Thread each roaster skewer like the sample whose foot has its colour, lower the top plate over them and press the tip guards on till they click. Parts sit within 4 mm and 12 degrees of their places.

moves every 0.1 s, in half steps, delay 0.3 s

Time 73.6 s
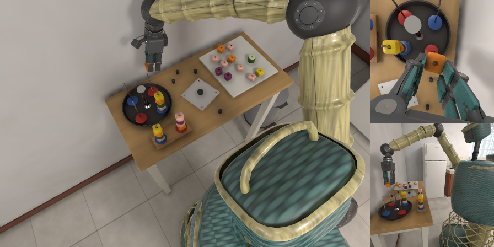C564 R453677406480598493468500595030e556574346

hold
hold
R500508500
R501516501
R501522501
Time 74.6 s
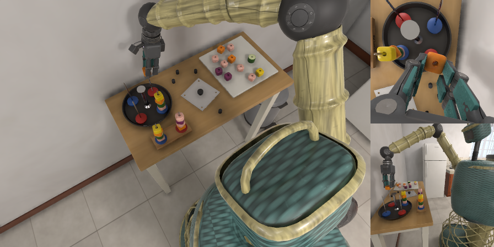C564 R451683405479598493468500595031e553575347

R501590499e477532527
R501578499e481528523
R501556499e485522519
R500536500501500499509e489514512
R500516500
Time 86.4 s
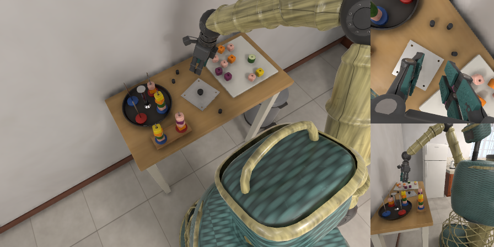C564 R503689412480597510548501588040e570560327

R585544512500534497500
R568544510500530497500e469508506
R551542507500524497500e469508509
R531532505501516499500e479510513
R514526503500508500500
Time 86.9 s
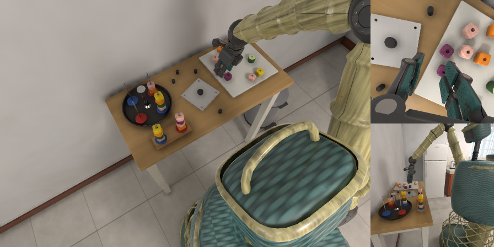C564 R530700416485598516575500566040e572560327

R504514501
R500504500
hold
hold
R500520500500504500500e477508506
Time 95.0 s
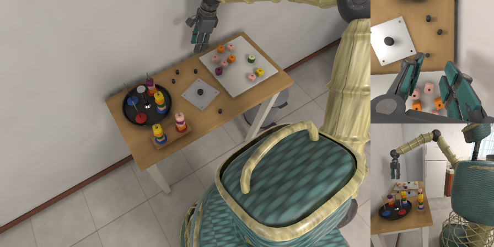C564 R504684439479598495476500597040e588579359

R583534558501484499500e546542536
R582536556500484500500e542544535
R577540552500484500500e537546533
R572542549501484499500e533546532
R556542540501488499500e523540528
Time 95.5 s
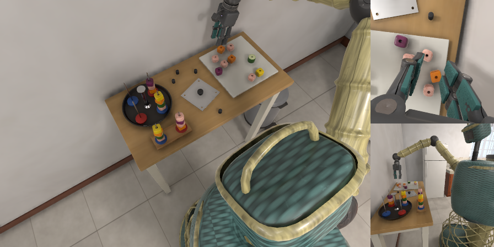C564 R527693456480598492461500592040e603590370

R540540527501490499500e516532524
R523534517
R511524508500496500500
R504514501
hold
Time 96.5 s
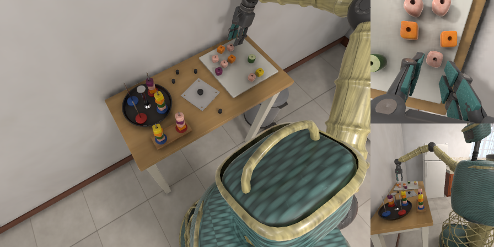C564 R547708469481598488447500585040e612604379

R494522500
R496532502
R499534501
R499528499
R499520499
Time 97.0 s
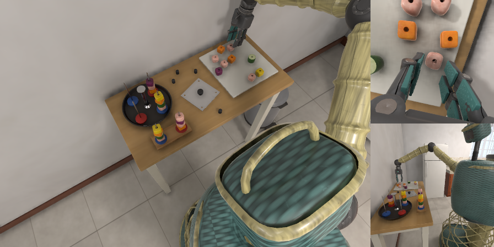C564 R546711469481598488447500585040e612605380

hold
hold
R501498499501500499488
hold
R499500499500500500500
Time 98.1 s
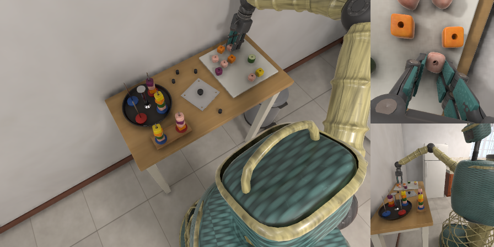C564 R546717469482598489447500585030e611607382

R466430475e490464476
R443434462e478456474
R427446452e468458475
R420456448e461462477
R417464445e460466475
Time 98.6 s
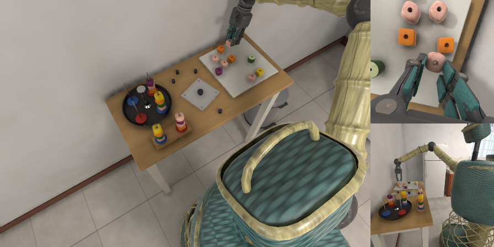C564 R542705467482598489447500585030e610602378

R415466444e459468477
R415468444e457470478
R415470444e456472480
R414474442e454476478
R415474444e454478478
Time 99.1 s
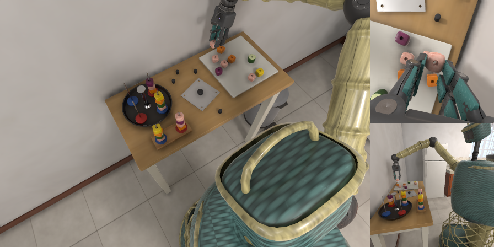C564 R521693452482598489447500585030e600591371

R414476442e451480478
R414476445e449480478
R414476445e449482478
R414478442e449484478
R414480442e449486478
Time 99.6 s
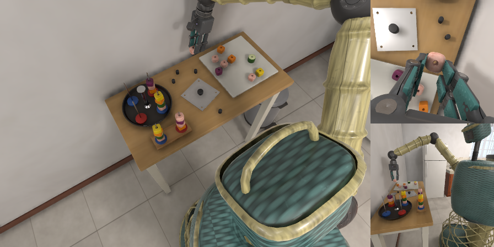C564 R497686437482598489447500585030e586584365

R414480442e447488477
R415482444e446490476
R418484447e447492477
R423486448e450494480
R435490455e457498481
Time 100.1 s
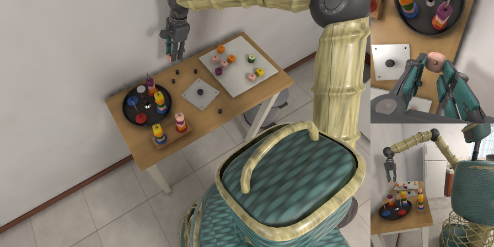C564 R473680421482598489447500585030e571579358

R448494464e464500485
R463496475e476500491
R476500485
R489500492
R497500497
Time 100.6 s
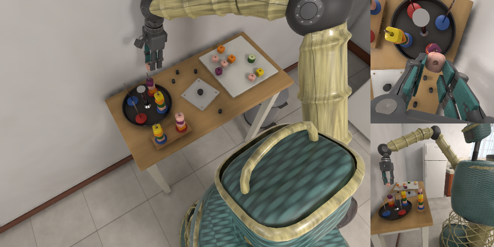C564 R454677408482598489447500585030e558578352

hold
hold
R501508501
R503516503
R501524501
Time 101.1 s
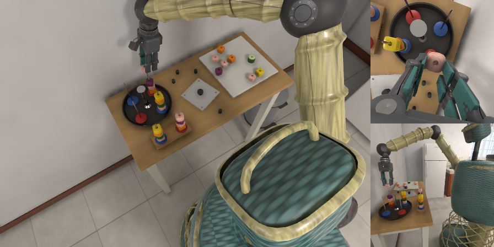C564 R450677406482598489447500585030e556578352

R500528500
R500544500
R500558500
R500556500e493518519
R500538500500500500510
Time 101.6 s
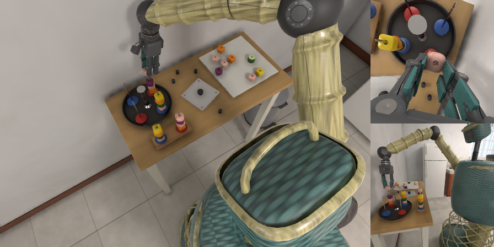C564 R451683406482598488447500585030e555579353

R501516501
R500506500
hold
hold
hold
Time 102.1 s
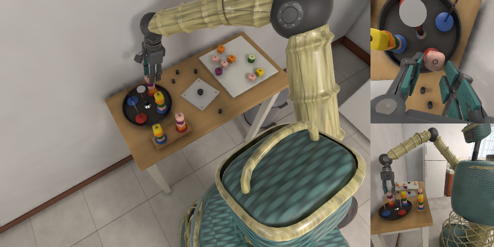C564 R451694407482598488447500585040e553583357

R500480500
R501458501
R510434504
R526426511e536476485
R559450526500496500500e557484502
R589486541500494500500e571492516
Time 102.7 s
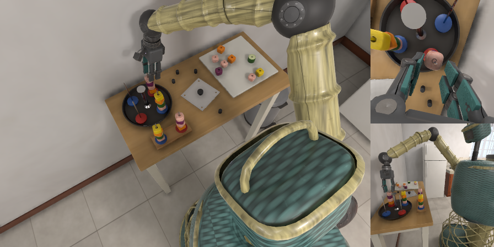C564 R451690407482598488447500585040e554582355

R600506549500496500500e574500521
R600512549500496500500e573504523
R599516545500494500500e570508523
R597518546500494500500e567510520
R599522547499494499500e564512520
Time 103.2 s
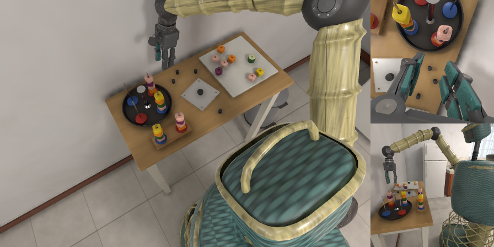C564 R468680415482598488445500583040e569578356

R597522546500494497500e564514520
R599526545501494499500e564516520
R597526543500496500500e561520517
R596528545499496499500e560522516
R594530546501494499500e558524517
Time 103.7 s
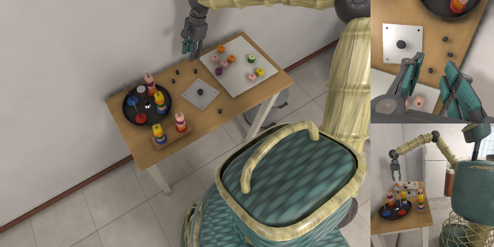C564 R496685428482598487440500580040e589581362

R594532546501494499500e556524517
R594534543500494500500e553528517
R590538542500496500500e550530517
R583540538501496499500e544530517
R567540531500496497500e534528516
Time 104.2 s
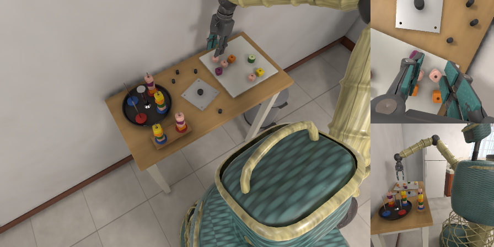C564 R523693440483598486436500577040e606587366

R550536523
R530532515500498500500
R516526507
hold
R500502500501500499500
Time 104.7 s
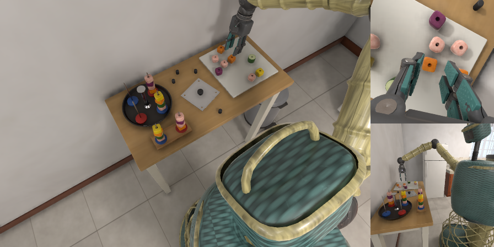C564 R543704450484598485434500575040e618595371

hold
hold
R500512500500498500500
R497524500
R497534500500498500500
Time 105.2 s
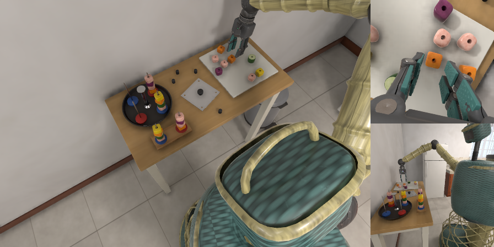C564 R546707451484598486433500574040e618597372

R500536500
R500528500
R500518500
R499508499
hold
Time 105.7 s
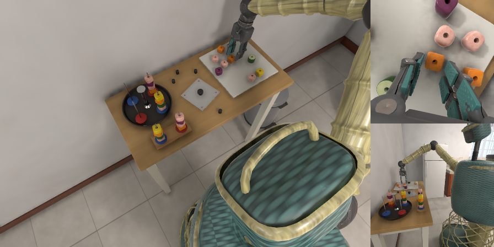C564 R545714451484598485432500573040e617600374

R500500500500500500488e506504503
hold
hold
hold
hold
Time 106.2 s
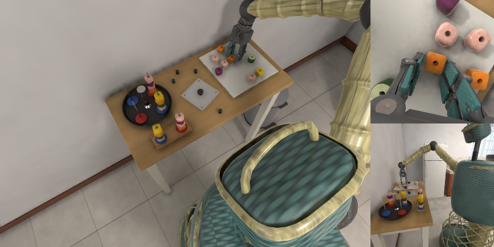C564 R545717451484598485432500573040e617601375

hold
R499480499
R497458497500498500500
R489434492500492500500
R478424485500482500500e500476480
R463430472500472500500e494480483
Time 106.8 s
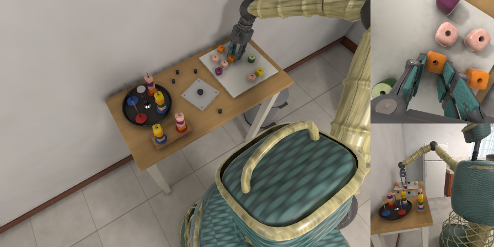C564 R545716451484598485432500573030e618600375

R450444463500464500500e483482489
R440456456500462500500e476484493
R435462455499462499500e473488496
R434468453499462499500e469490498
R433472452500462500500e467490499
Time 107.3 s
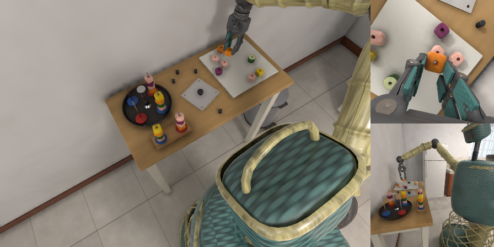C564 R538698445487598483418500558030e616594370

R433474452499462501500
R433476452499464501500
R433480452500464500500
R431480450500462500500e460496501
R430480449499462501500e460500504
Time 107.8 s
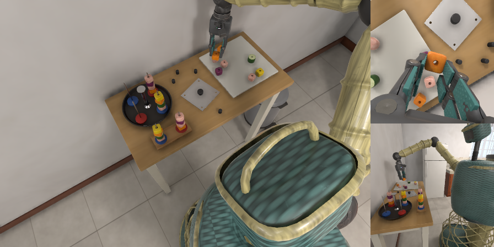C564 R519689432495598479403500525030e607591369

R431484450499462501500e456500502
R431486450500462500500e453500502
R430486449500462500500e451500502
R431488450500464500500e449500501
R431488450499464501500e448500500
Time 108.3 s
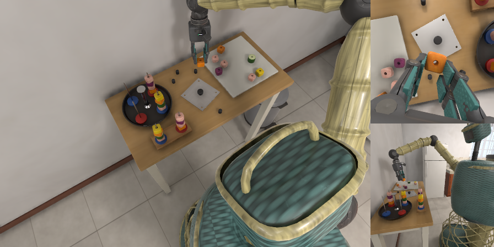C564 R501684419502598479401500489030e595589369

R430488449499462501500e446502501
R430488449500462500500e445504500
R430492449500462500500e443506498
R431492450500462500500e442506497
R431492450499464501500e440506496
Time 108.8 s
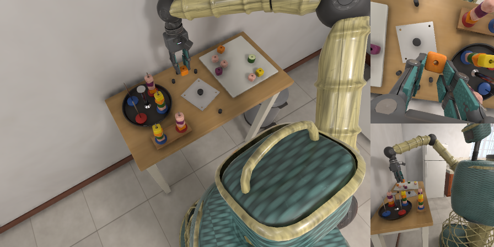C564 R481680405510598481411500454030e581589369

R428492451499464501500e440508493
R430494449500462500500e438510493
R430494449500462500500e438510490
R431494450500464500500e439512489
R431496450500464500500
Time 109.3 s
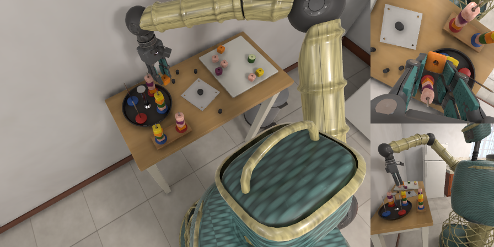C564 R462678391516598485433500426030e565590368

R431498453499464501500
R435498455499466501500
R447500460500470500500e452512490
R457500467500476500500e460512492
R468504478500484500500e472510492
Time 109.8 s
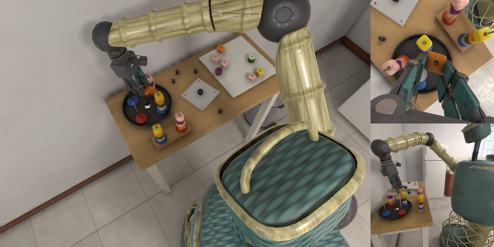C564 R442677378521598492463500407030e547594365

R478504485501492501500
R489502492
hold
hold
hold
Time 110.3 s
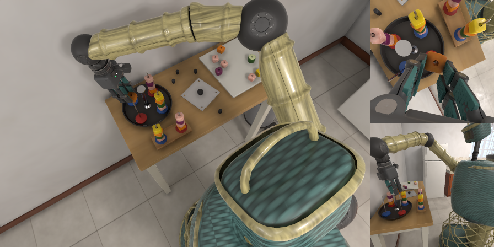C564 R431678370522598496482500402030e537596362

R500508500
R500516500
R500522500
R500528500
R501546499e495520514
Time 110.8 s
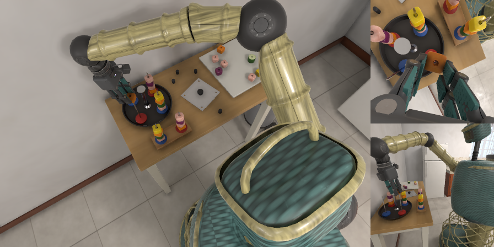C564 R431678370521598497482501402030e536596362

R500568500
R500586500
R500592500e483536520
R500588500
R500576500
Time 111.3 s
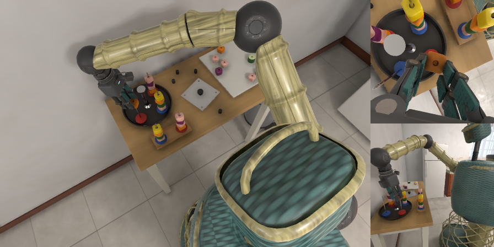C564 R431690370521598496482500402030e535601364

R500554500
R500534500500500500509
R500516500
R500504500
hold
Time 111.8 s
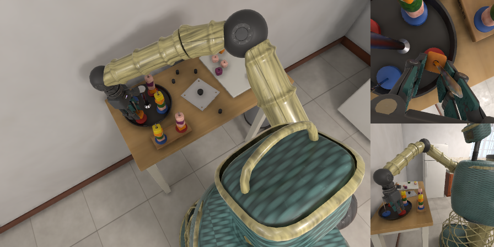C564 R431711370522598496482500402030e530609368

hold
hold
R501480499e509496503
R501456499
R500426500
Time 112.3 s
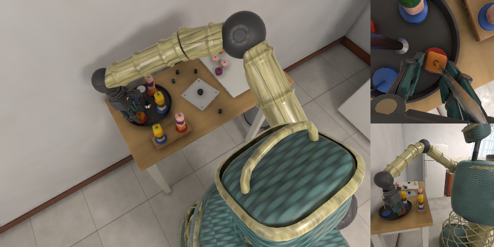C564 R431714370522598496482500402040e529610368

R500406500e518464484
R500394500e522462483
R503392503e521462481
R519404515500496500500e532466489
R539424535500494500500
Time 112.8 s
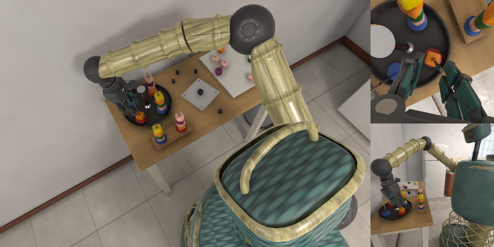C564 R431696369521598497482500402040e533604366

R561454555499490499500
R575482569499488499500e571494530
R581498575500486500500e576502537
R584502575500486500500e577504532
R584504575499486499500e574508530
